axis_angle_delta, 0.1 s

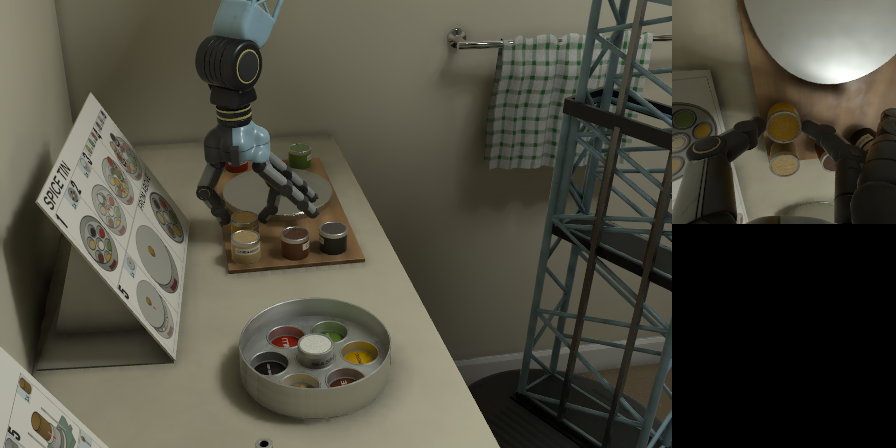R 581 -372 58, -5 3 -100, -82 57 5, 46, tips 0 -36 176, 30 123 159, 0 34 178, -30 123 159. Camera 1235 704 711, -55 -69 -47, -78 62 2

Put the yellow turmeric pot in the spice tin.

position: 0.0 0.0 0.6; rotation: -0.42 -0.35 -0.84 0.1; gripper: 3.1; thumb: 0.0 0.2 0.0; index: 0.0 -0.4 0.4; middle: 0.0 -0.4 0.0; ring: 0.0 -0.6 0.5
